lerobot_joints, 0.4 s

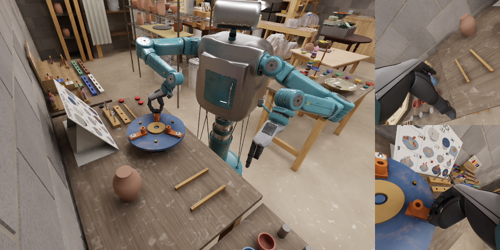R joints 102 32 -110 121 66 -106 152, 439 -199 119, 1 0 -100, 45 -89 0, 21, tips 18 27 124, 24 62 125, 6 65 126. L joints 36 75 -16 120 64 -77 34, 475 387 211, -1 -1 -100, -100 -1 1, 72, tips 15 12 123, 16 -106 124, 6 -44 74. Torso joints 289. Base. Camera 1003 504 706, -61 -51 -61, -66 75 3
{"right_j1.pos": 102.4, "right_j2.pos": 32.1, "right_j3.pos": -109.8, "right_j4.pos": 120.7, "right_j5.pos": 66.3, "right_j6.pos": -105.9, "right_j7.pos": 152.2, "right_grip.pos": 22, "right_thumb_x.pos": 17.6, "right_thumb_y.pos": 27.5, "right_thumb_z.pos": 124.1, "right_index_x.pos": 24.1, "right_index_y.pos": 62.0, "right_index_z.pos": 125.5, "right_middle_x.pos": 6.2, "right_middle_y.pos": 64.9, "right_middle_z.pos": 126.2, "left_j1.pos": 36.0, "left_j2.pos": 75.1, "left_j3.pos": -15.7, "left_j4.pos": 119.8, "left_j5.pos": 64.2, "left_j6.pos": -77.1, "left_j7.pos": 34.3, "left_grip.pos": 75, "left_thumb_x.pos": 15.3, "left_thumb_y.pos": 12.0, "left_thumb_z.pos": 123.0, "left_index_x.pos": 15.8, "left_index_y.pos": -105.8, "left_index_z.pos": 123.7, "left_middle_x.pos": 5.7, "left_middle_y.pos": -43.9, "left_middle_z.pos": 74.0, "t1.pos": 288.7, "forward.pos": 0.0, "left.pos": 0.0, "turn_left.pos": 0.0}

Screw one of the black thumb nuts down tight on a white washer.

{"right_j1.pos": 102.5, "right_j2.pos": 32.1, "right_j3.pos": -109.8, "right_j4.pos": 120.8, "right_j5.pos": 66.4, "right_j6.pos": -105.9, "right_j7.pos": 152.3, "right_grip.pos": 6, "right_thumb_x.pos": 12.6, "right_thumb_y.pos": 35.5, "right_thumb_z.pos": 122.1, "right_index_x.pos": 23.1, "right_index_y.pos": 55.5, "right_index_z.pos": 123.4, "right_middle_x.pos": 5.7, "right_middle_y.pos": 53.5, "right_middle_z.pos": 121.6, "left_j1.pos": 35.7, "left_j2.pos": 75.4, "left_j3.pos": -15.5, "left_j4.pos": 120.0, "left_j5.pos": 64.4, "left_j6.pos": -76.8, "left_j7.pos": 34.4, "left_grip.pos": 75, "left_thumb_x.pos": 15.6, "left_thumb_y.pos": 11.5, "left_thumb_z.pos": 123.5, "left_index_x.pos": 15.8, "left_index_y.pos": -105.0, "left_index_z.pos": 124.0, "left_middle_x.pos": 6.0, "left_middle_y.pos": -43.8, "left_middle_z.pos": 74.5, "t1.pos": 288.8, "forward.pos": 0.0, "left.pos": 0.0, "turn_left.pos": 0.0}
